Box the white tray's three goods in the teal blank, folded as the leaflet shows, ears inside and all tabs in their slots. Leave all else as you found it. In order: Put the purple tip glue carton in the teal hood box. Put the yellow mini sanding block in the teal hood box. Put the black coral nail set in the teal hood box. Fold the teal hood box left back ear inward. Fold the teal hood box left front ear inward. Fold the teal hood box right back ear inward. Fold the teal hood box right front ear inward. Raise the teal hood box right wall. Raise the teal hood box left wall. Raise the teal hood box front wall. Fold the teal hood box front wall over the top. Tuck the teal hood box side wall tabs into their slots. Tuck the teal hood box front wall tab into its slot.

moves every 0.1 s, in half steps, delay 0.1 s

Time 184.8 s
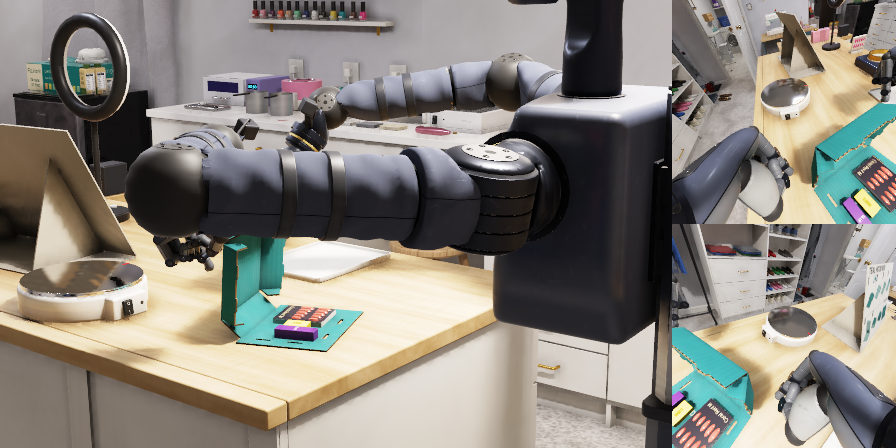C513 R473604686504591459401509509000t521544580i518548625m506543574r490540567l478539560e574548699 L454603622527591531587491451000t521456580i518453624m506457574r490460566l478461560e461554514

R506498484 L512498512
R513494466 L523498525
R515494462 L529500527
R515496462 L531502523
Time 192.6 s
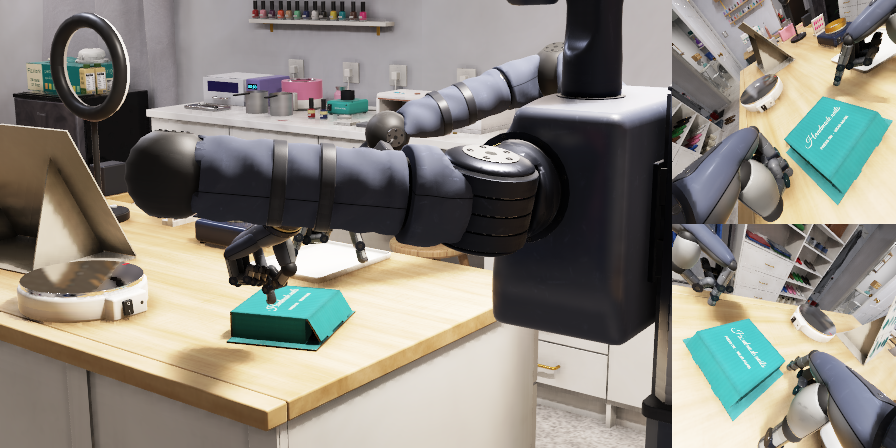C513 R496615671497599487401495491057t515498625i515597625m506543574r490540567l479539560e594545705 L475615624509599509571500429000t521456580i517453624m506457574r490460566l478461560e458552527

R507504452503496522500t500504500i500494500 L472504571498548508500e499488538
R508506450503496522500t500503500i500496500 L472504573498550508500e499490542
R508506450503494522500t500503500i500495500r500500499 L472504571496550508500e500494550
R508506450503494524500t500508501i500491501m500500498r500501498l500501498 L472506571498550508500
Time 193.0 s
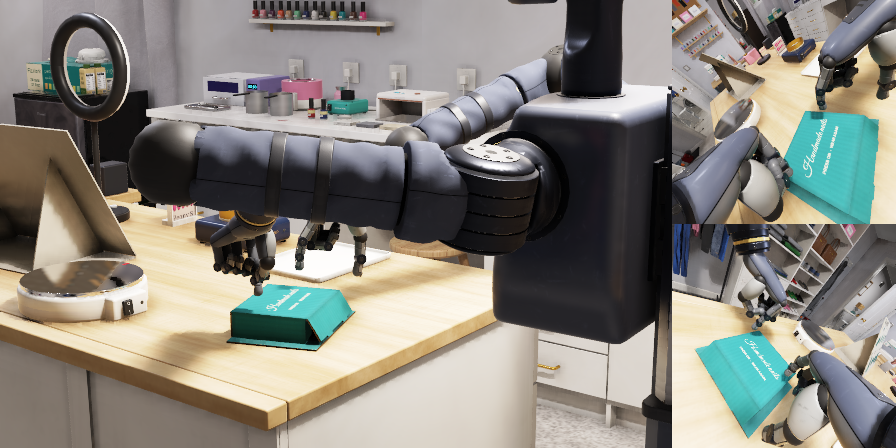C513 R497616660480597490403479486048t515503625i515589625m506543574r490540566l479539559e597548706 L468616640505600503539501408000t521456580i517453624m506457574r490460566l478461560e458551537

R507506452503496524500t500502500i500497500m500501500r500501500l500501500 L472504573498550508500
R505506452503496524500t500498500i500503500m500500501l500500501 L472504571498548506500
R505508452503496522500t500497499r500500501 L476510563500542506500
R501510454503496522500 L480524551500536506500
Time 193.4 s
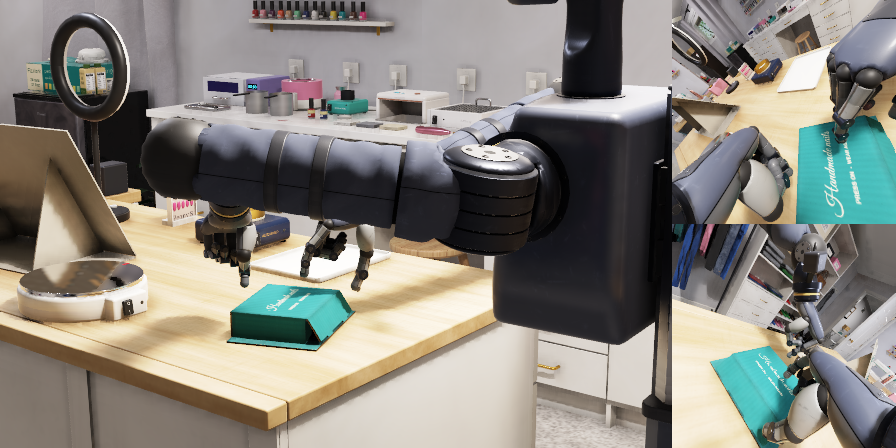C513 R498617651466594491408465483048t515503625i515590626m506543574r490541566l478539560e599562707 L463617653502600500510500400000t521456580i517453624m506457574r490460566l478461560e459554550

R493516464504496516500 L489548530500522504500
R487524474 L500562508e502534514
R488518486500500502500 L502544498e500518502
Le500502500
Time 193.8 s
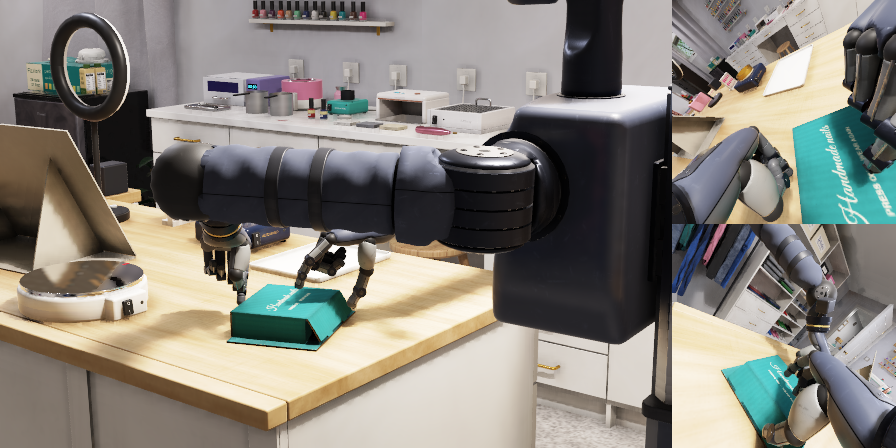C513 R496621645460591491411459481049t515503624i515591626m506543574r490541566l478539560e596571707 L462628657501600500500500400000t521456580i517453624m506457574r490460566l478461560e460561555

hold
R502498500 L502498500
hold
hold
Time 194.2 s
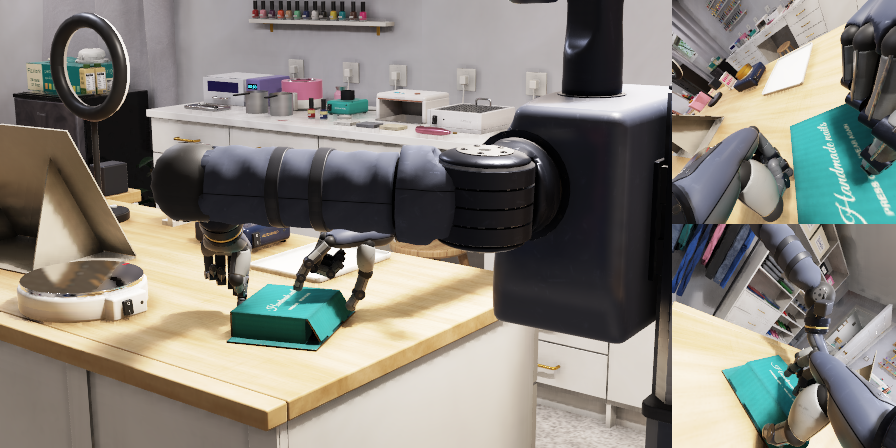C513 R496621645459591491411458481049t515503624i515591626m506543574r490541566l478539560e596571707 L462628657500600500500500400000t521456580i517453624m506457574r490460566l478461560e460560555

R500498500
hold
hold
hold
R490508504 L506500498
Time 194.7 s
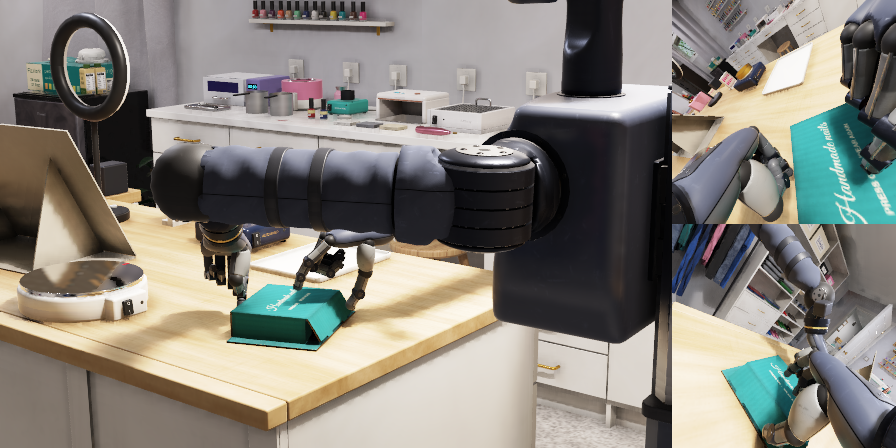C513 R496621645459591491411458481049t515503624i515591626m506543574r490541566l478539560e597571707 L462628657500600500500500400000t521456580i517453624m506457574r490460566l478461560e460560555

R482518505 L510500498500502500500
R480520505 L512500496
R480516507500502500500 L512500496
R482510505e486498500
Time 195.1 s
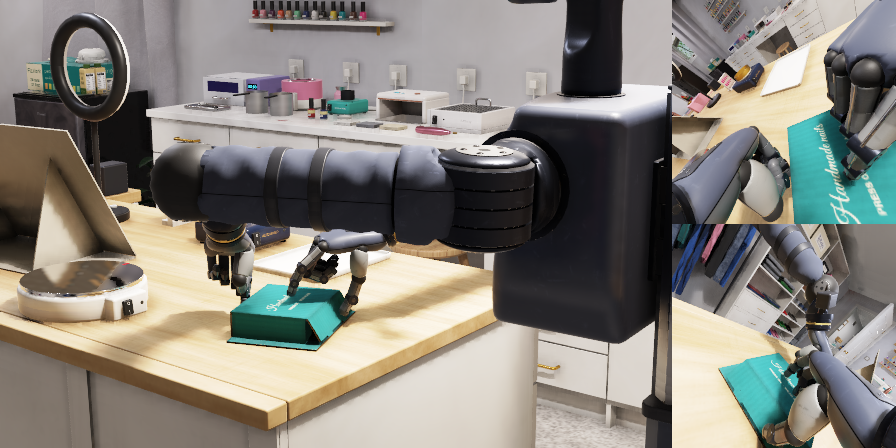C513 R492624647460591491411459482049t515503624i515591626m506543574r490541566l478539560e594573706 L464628656500600500499500400000t521456580i517453624m506457574r490460566l478461560e460560555

R484506506e484494498
R482506507e486498498
R482508507t498504501e488502498
R486508508t497505501e494508498
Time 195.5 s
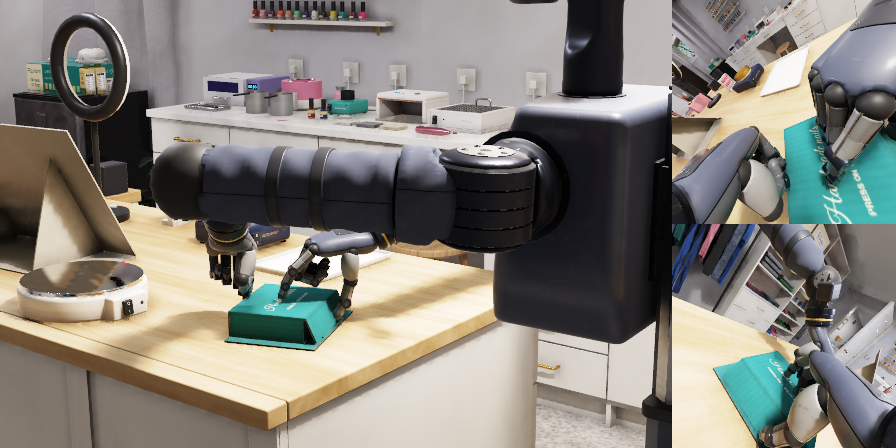C513 R489625647460591491410459482054t519497624i515591626m506543574r490541566l478539560e590571706 L464628656500600500500500400000t521456580i517451625m506457574r490460566l478461560e460560554

R490508506t496508501
Rt494510501
Rt493512501
Rt492513501 Li500501500
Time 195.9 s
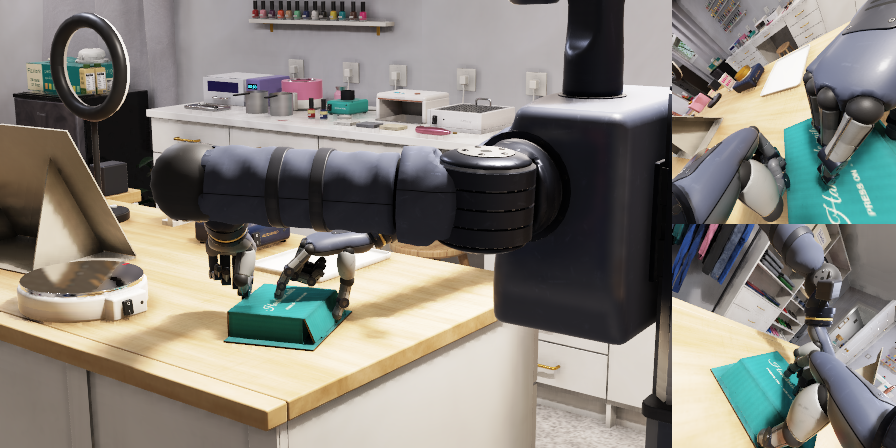C513 R489624647461592491410460482056t519496624i515591626m506543574r490541566l478539560e590571705 L464628656500600500500500400000t521456580i517451625m506457574r490460566l478461560e460560554

R488508508t492514501
R484508510t492515501
Rt492517501
Rt491518501 Li501504499
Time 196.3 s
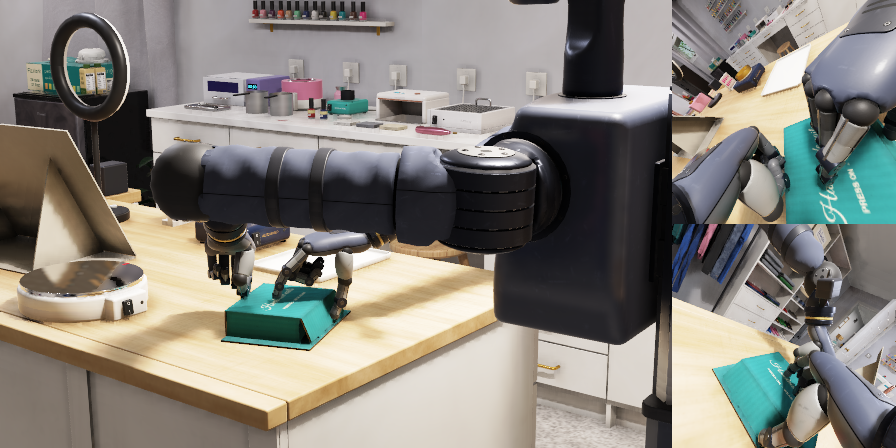C513 R488624647461592491410460483055t518497624i515591626m506543574r490541566l478539560e589571705 L463627656500600500500500400000t521456580i516448626m506457574r490460566l478461560e460560554

Rt491519501
Rt491520500 Li501505498
Rt492518500 Li501506498
R494504504t494515499
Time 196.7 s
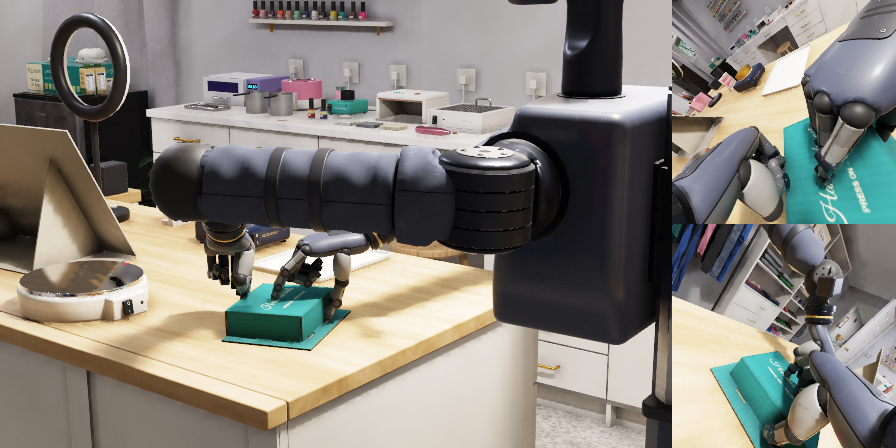C513 R487625648461592491410460483048t514504624i515591626m506543574r490541566l478539560e589571705 L463628656500600500500500400000t521456580i517448625m506457574r490460566l478461560e460560554

Li501506498
Rt495514499 Li501507498
R488500506
R486500508
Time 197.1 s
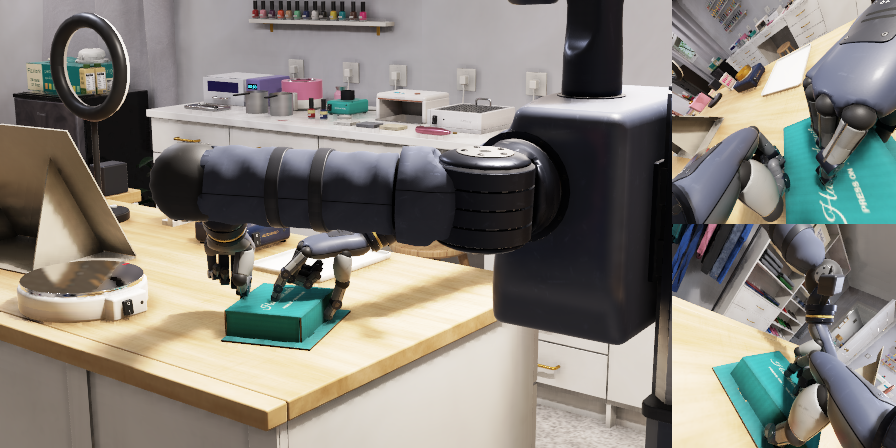C513 R487626648460591491410460483049t514503624i515591626m506543574r490541566l478539560e589572705 L463627656500600500500500400000t521456580i517449626m506457574r490460566l478461560e460560554

Rt495514500 Li502509497
R490498506t495515500 Li502510497
hold
Li501508497
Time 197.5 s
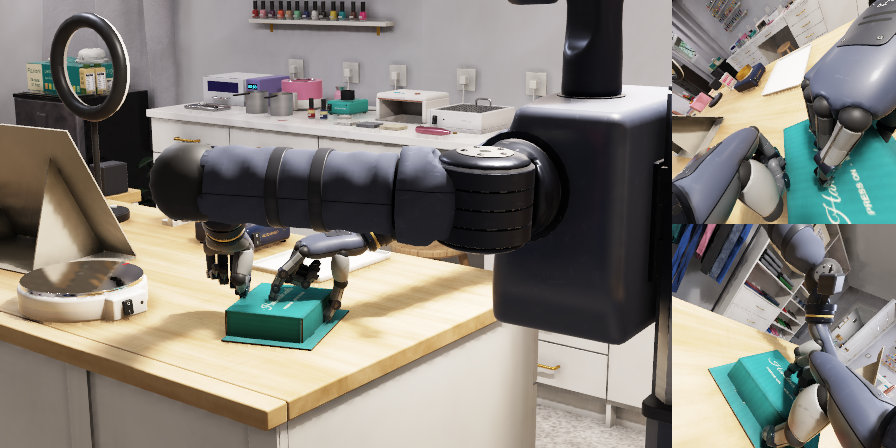C513 R486626648461591491410460483051t515501624i515591626m506543574r490541566l478539560e589572705 L463627656500600500500500400000t521456580i518453624m506457574r490460566l478461560e460560554

Rt494518500
R492502506502498502500
R492504506504498498500 L514506498i501505498
R492506504504500494500t494519500 L514508498
R492508504504500490500 Li501504498
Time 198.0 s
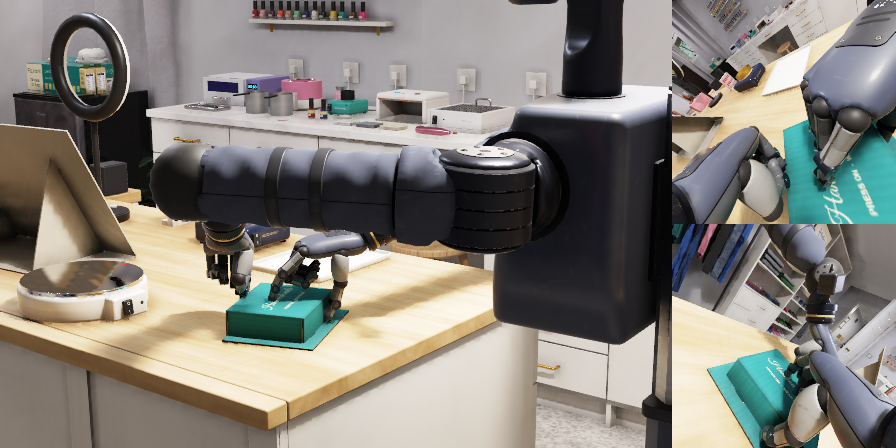C513 R486626648463593492409462482051t515501624i515591625m506543574r490541566l478539560e587570705 L463628656500600500500500400000t521456580i517454624m506457574r490460566l478461560e460560554

R492510504504500490500t493520500 L514504500
R492514504504500490500t494520500
R492516506504500488500i500498500 Li501504499
R490516506i500496500
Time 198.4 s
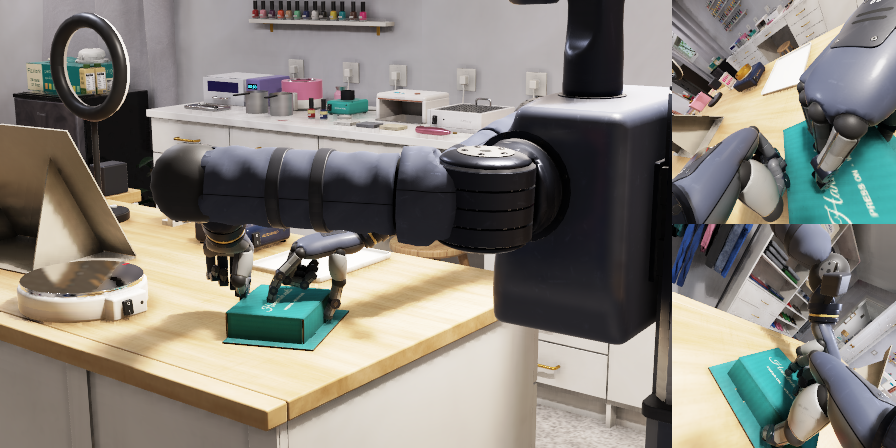C513 R487626648468594493407467481051t515503625i514594625m506543574r490541566l478539560e585566704 L463628656500600500500500400000t521456580i518454624m506457574r490460566l478461560e460561554

Ri500495500
R490516508502500492500i501494501 Li500504499
R492516508i501493502
hold
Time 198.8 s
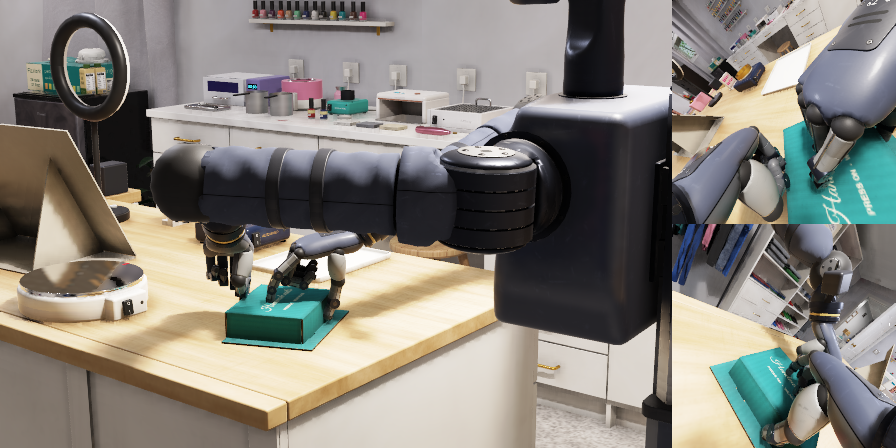C513 R486626647468594493407467481051t516502625i514594624m506543574r490541566l478539560e584566704 L463628656500600500500500400000t521456580i517452625m506457574r490460566l478461560e460561554

R494514506t493514500i501498502 L512502504
R498508506502500498500t493504502i502504502 L500498506
R504500504500500506500t493499501i502508500 L490488510
R512486502500500510500t494495499i502511497 L490470510
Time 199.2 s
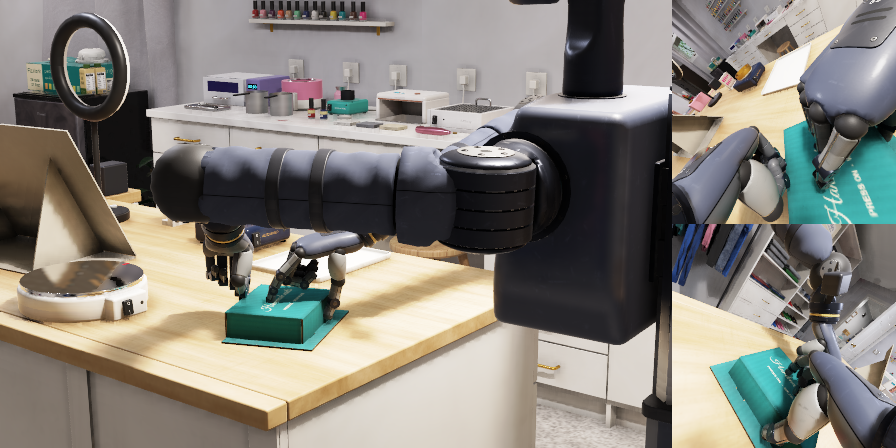C513 R487626648465593492408464482054t512502626i515599626m506543574r490541566l478539560e587568705 L462627657501600500500500400000t521456580i518455623m506457574r490460566l478461560e460561555

R522472503500500510500t498493498i501508497 L494452502i500502499
R526456507502500498500t504489498i500506498 L504442486500494502500i500499500e499458482
R524450515505498482500t505490498 L517440469500484500500
R519452533505498474500t504493499i499503499e500378494 L528458445500472500500
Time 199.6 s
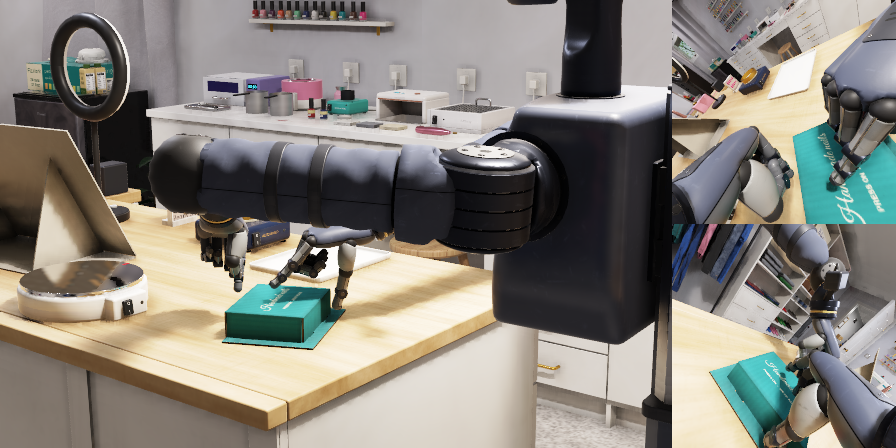C513 R492617650466594493408466481067t513491624i516604624m506543574r490541566l478539560e592561706 L463615654500600500505500400000t521457580i518456623m506457574r490460566l478461560e459553551

R516460551505498472500t502496499e502372484 L532476427500464500500i500498501
R514466562507498472500e507390480 L534482425500460500500
R512470570507498472500e507428482 L536484427500460498500
R510474574505498470500e508460490 L536484425498460498500i499498501
